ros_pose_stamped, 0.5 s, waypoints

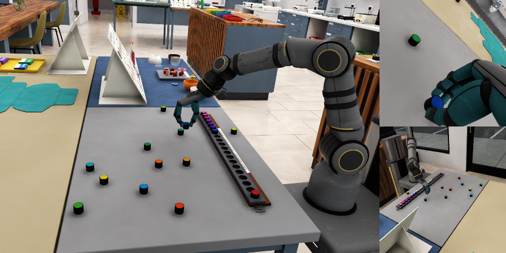R 430 -288 858, 1 0 -100, 96 -28 1, 14, tips 13 24 104, 20 51 106, 5 51 105. Base. Camera 700 678 1280, -26 -88 -40, -97 25 7
pose: {position: {x: 0.4296, y: -0.2877, z: 0.8580}, orientation: {x: 0.801, y: 0.599, z: 0.002, w: 0.002}}
gripper: {position: 0.0144}
thumb: {thumb_x: 0.0131, thumb_y: 0.0243, thumb_z: 0.1043}
index: {index_x: 0.0197, index_y: 0.0514, index_z: 0.1057}
middle: {middle_x: 0.0048, middle_y: 0.0512, middle_z: 0.1047}
base: {forward: 0.0000, left: 0.0000, turn_left: 0.000}

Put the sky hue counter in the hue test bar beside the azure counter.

pose: {position: {x: 0.3373, y: -0.2698, z: 0.8535}, orientation: {x: 0.796, y: 0.605, z: -0.002, w: 0.002}}
gripper: {position: 0.0001}
thumb: {thumb_x: 0.0139, thumb_y: 0.0337, thumb_z: 0.1017}
index: {index_x: 0.0188, index_y: 0.0457, index_z: 0.1041}
middle: {middle_x: 0.0046, middle_y: 0.0472, middle_z: 0.1030}
